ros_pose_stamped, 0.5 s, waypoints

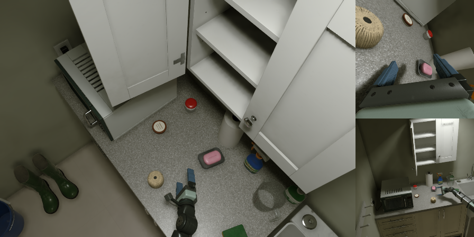R 858 -182 101, 91 10 -41, 42 -40 82, 94. Camera 529 -176 1354, 44 4 -90, 10 -99 1
pose: {position: {x: 0.8577, y: -0.1817, z: 0.1014}, orientation: {x: 0.687, y: 0.483, z: 0.477, w: 0.260}}
gripper: {position: 0.0936}

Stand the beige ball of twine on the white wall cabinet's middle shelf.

pose: {position: {x: 0.8124, y: -0.1374, z: 0.0956}, orientation: {x: 0.735, y: 0.341, z: 0.585, w: 0.033}}
